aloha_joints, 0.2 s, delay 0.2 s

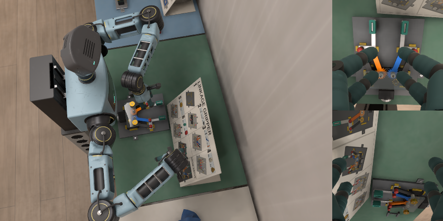R joints 73 100 -68 130 -70 87 21, 322 -323 146, -4 26 -96, -99 -17 0, 103, tips 19 -60 131, 19 59 131, -19 60 131, -19 -60 131. L joints 100 5 -83 123 -88 97 30, 266 -47 175, 21 1 -98, 2 -100 0, 24, tips 19 20 132, 19 -20 131, -19 -20 131, -19 20 131. Torso joints 660. Base. Camera 275 -578 1371, 5 36 -93, 98 -18 -2
[1.750, 0.092, -1.452, 2.154, -1.531, 1.689, 0.516, 0.22, 0.019, 0.020, 0.132, 0.019, -0.020, 0.131, -0.019, -0.020, 0.131, -0.019, 0.020, 0.131, 1.278, 1.737, -1.188, 2.267, -1.229, 1.513, 0.370, 0.92, 0.019, -0.060, 0.131, 0.019, 0.059, 0.131, -0.019, 0.060, 0.131, -0.019, -0.060, 0.131, 0.660, 0.000, 0.000, 0.000]

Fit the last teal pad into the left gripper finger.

done
